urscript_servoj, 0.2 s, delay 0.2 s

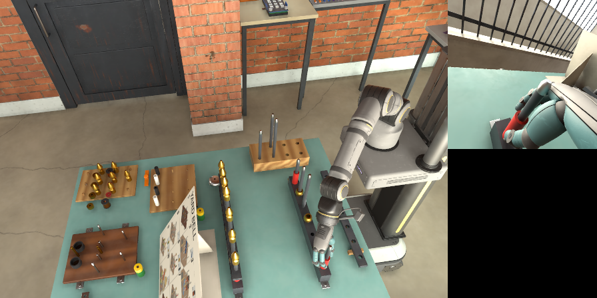R joints -36 45 14 75 14 20 -2, 446 480 96, -20 29 -94, 77 64 3, 31, tips 13 17 105, 20 61 105, 5 61 105. Torso joints 550. Base. Camera 755 892 1070, -5 -68 -73, -99 12 -5
servoj([-0.6201, 0.7785, 0.2473, 1.3173, 0.2387, 0.3549, -0.0377])
rq_move(155)
set_thumb([0.013, 0.017, 0.105])
set_index([0.020, 0.061, 0.105])
set_middle([0.005, 0.061, 0.105])
set_torso([0.550])
set_base([0.000, 0.000, 0.0000])

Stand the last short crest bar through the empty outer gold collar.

servoj([-0.5917, 0.6736, 0.2407, 1.3028, 0.2327, 0.4798, -0.0324])
rq_move(154)
set_index([0.020, 0.062, 0.105])
set_base([0.000, 0.000, -0.0004])
